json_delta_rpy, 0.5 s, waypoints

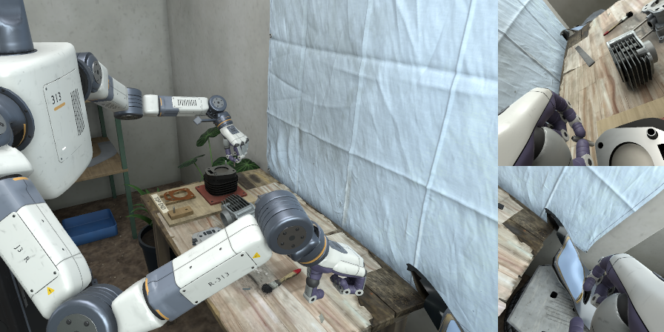R 648 -255 253, 4 1 -100, 92 40 5, 22, tips 16 21 107, 17 73 108, 6 44 74, -10 40 66, -22 39 60. L 456 560 136, 8 -8 -99, -68 73 -11, 0, tips 18 -34 107, 20 -52 108, 7 -44 66, -10 -42 59, -21 -40 53. Base. Camera 499 -807 764, 0 91 -42, 100 -1 0

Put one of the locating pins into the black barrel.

{"right": {"position": {"x": -0.1, "y": -0.1, "z": 0.0}, "grip": 0.24, "thumb": {"thumb_x": -0.1, "thumb_y": 0.0, "thumb_z": -0.1}, "index": {"index_x": 0.0, "index_y": -0.1, "index_z": 0.0}, "middle": {"middle_x": 0.0, "middle_y": 0.0, "middle_z": 0.1}, "ring": {"ring_x": 0.0, "ring_y": 0.1, "ring_z": 0.0}, "little": {"little_x": 0.3, "little_y": 0.0, "little_z": 0.1}}, "left": {"position": {"x": -4.6, "y": -5.2, "z": -13.0}, "rotation": {"roll": 6.3, "pitch": -5.1, "yaw": 0.2}, "thumb": {"thumb_x": 0.0, "thumb_y": -2.0, "thumb_z": -1.0}, "index": {"index_x": 0.4, "index_y": 3.0, "index_z": -2.0}, "middle": {"middle_x": 0.0, "middle_y": -0.1, "middle_z": 0.3}, "ring": {"ring_x": -0.1, "ring_y": 0.2, "ring_z": 1.4}, "little": {"little_x": 0.1, "little_y": 0.2, "little_z": 0.5}}, "base": {"forward": -0.1, "left": 0.1, "turn_left": 0.0}}
